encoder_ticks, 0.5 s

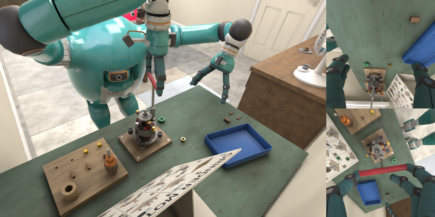R joints 147 47 -73 85 117 -106 -85, 474 -20 247, 1 1 -100, -94 35 0, 74, tips 0 -49 145, 12 57 146, -12 26 145. L joints 92 91 -36 113 -62 85 57, 469 225 131, 5 -42 -91, 99 11 1, 126, tips 0 75 145, 12 -74 147, -12 -74 147. Torso joints 316. Base. Camera 854 -263 526, -62 45 -65, 54 84 7
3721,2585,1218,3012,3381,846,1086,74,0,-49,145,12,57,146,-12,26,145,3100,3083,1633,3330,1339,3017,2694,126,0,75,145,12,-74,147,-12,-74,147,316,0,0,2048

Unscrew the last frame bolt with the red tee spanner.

3738,2576,1226,2977,3388,818,1081,59,0,-27,143,12,23,143,-12,26,145,3100,3083,1633,3330,1339,3017,2694,126,0,75,145,12,-74,147,-12,-74,147,316,0,0,2048
